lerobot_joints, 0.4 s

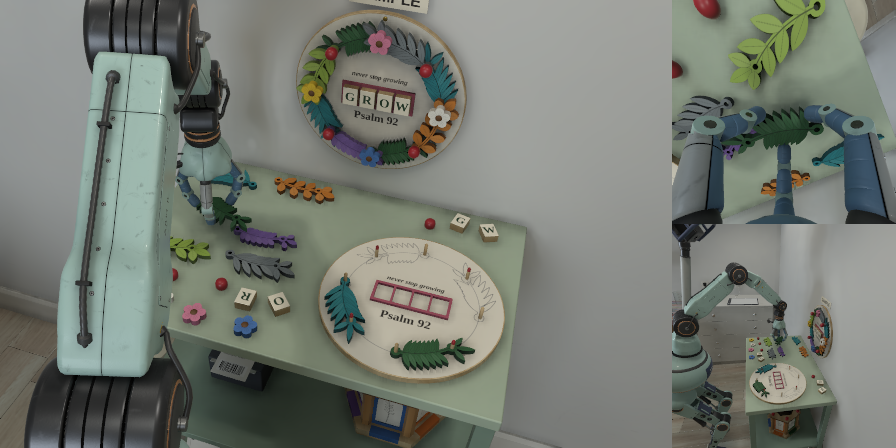R joints -19 35 90 -4 46 -1, 502 175 54, 1 0 -100, 93 38 1, 53, tips 0 -32 146, 30 17 146, -31 18 146. Torso joints 231. Base. Camera -280 -272 812, 72 19 -67, 29 -96 4
{"j1.pos": -18.5, "j2.pos": 34.7, "j3.pos": 89.9, "j4.pos": -4.4, "j5.pos": 45.8, "j6.pos": -0.9, "grip.pos": 37, "thumb_x.pos": 0.0, "thumb_y.pos": -32.2, "thumb_z.pos": 146.3, "index_x.pos": 29.7, "index_y.pos": 17.2, "index_z.pos": 145.9, "middle_x.pos": -31.4, "middle_y.pos": 18.5, "middle_z.pos": 146.3, "t1.pos": 231.0, "forward.pos": 0.0, "left.pos": 0.0, "turn_left.pos": 0.0}

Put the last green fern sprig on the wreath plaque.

{"j1.pos": -14.0, "j2.pos": 33.1, "j3.pos": 91.1, "j4.pos": -3.5, "j5.pos": 46.2, "j6.pos": 11.0, "grip.pos": 27, "thumb_x.pos": 0.0, "thumb_y.pos": -23.1, "thumb_z.pos": 143.7, "index_x.pos": 19.4, "index_y.pos": 11.0, "index_z.pos": 142.9, "middle_x.pos": -20.2, "middle_y.pos": 11.2, "middle_z.pos": 143.0, "t1.pos": 231.0, "forward.pos": -0.1, "left.pos": 0.0, "turn_left.pos": 0.0}
